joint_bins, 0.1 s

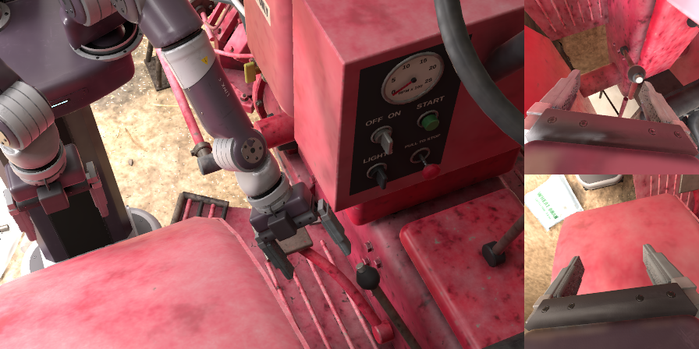R joints -33 34 -10 104 0 52 33, 411 42 1143, 0 0 -100, 0 100 0, 94. L joints 19 6 88 47 -84 8 42, 528 381 987, 53 32 -78, 20 85 49, 94. Torso joints 819. Camera 1075 128 2046, -56 18 -81, 36 93 -4

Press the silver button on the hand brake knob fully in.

128 128 128 128 128 128 128 255 129 140 124 121 128 127 127 255 128
